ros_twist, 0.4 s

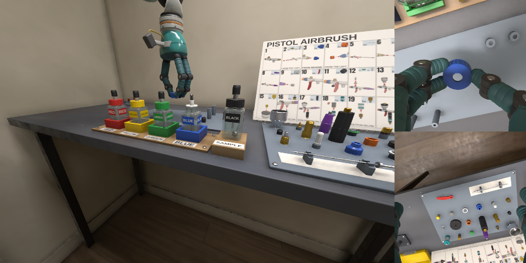R 352 -119 259, 0 0 -100, 0 100 0, 126, tips 0 -75 146, 12 74 147, -12 74 147. L 472 341 97, 0 1 -100, 11 99 1, 23, tips 0 19 145, 12 -20 147, -12 -21 146. Base. Head 34 20. Camera 169 53 122, 77 53 -35, 56 -83 0

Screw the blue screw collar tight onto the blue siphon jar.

right_twist: {linear: {x: 0.000, y: 0.000, z: 0.000}, angular: {x: 0.00, y: 0.00, z: 0.00}}
right_gripper: {position: 0.126}
right_thumb: {thumb_x: 0.000, thumb_y: 0.000, thumb_z: 0.000}
right_index: {index_x: 0.000, index_y: 0.000, index_z: 0.000}
right_middle: {middle_x: 0.000, middle_y: 0.000, middle_z: 0.000}
left_twist: {linear: {x: -0.134, y: -0.199, z: 0.071}, angular: {x: 0.00, y: 0.00, z: 0.48}}
left_gripper: {position: 0.008}
left_thumb: {thumb_x: 0.000, thumb_y: 0.000, thumb_z: 0.000}
left_index: {index_x: 0.000, index_y: 0.000, index_z: 0.000}
left_middle: {middle_x: 0.000, middle_y: 0.000, middle_z: 0.000}
cmd_vel: {linear: {x: 0.000, y: 0.000}, angular: {z: 0.000}}
head: {pan: 0.00, tilt: 0.00}
